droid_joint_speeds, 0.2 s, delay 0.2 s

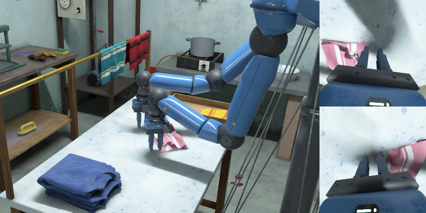R joints -21 36 59 0 -94 -107, 604 -13 25, 0 0 -100, -78 -62 0, 26. L joints -8 6 104 2 -108 -43, 466 153 26, 2 -3 -100, 79 62 0, 26. Torso joints 670. Base. Camera -29 1349 759, 35 -85 -39, -92 -39 5

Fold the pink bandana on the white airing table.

[0.00, -0.10, 0.36, 0.01, -0.20, 0.00, 0.61, -0.11, -0.03, 0.21, -0.10, -0.10, 0.06, 0.62, 0.000, 0.000, 0.000, 0.00]
